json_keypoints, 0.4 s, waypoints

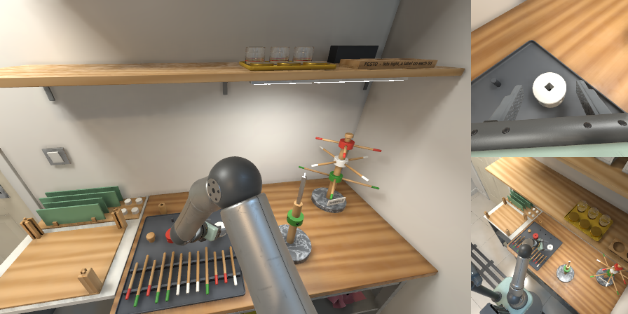R 577 132 64, 58 -49 -65, -65 -76 0, 78. Base. Head -9 30. Camera 22 136 724, 85 -13 -51, -15 -99 0
{"arm": {"points": [507.6, 190.9, 141.6, 609.0, 168.7, 64.1, 545.9, 94.3, 64.2]}, "base": [0.0, 0.0, 0.000], "head": [-0.151, 0.532]}

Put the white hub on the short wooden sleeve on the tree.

{"arm": {"points": [525.8, 175.7, 103.8, 627.2, 153.5, 26.3, 564.1, 79.1, 26.4]}, "base": [0.0, -0.2, 0.000]}
